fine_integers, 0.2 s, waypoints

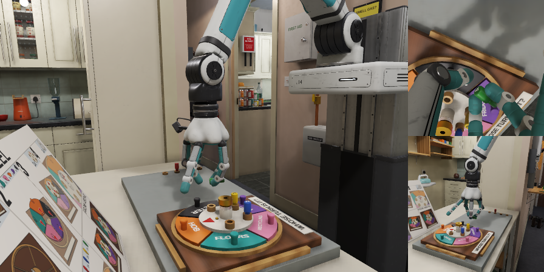R 566 84 111, 0 0 -100, -88 48 0, 23, tips 0 -19 147, 113 -37 129, 13 14 147, -13 17 147, -113 -37 129. Base. Camera 827 670 319, -39 -90 -16, -92 40 -3
56632,8362,11053,-16002,27026,-47,2304,0,-1856,14688,11269,-3667,12930,1275,1409,14681,-1299,1650,14706,-11280,-3691,12910,0,0,0

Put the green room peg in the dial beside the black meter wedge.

56169,7082,11144,-15366,27293,-274,740,0,-1865,14689,11279,-3661,12955,247,1445,14427,-122,1100,14230,-11289,-3704,12942,1,-15,1
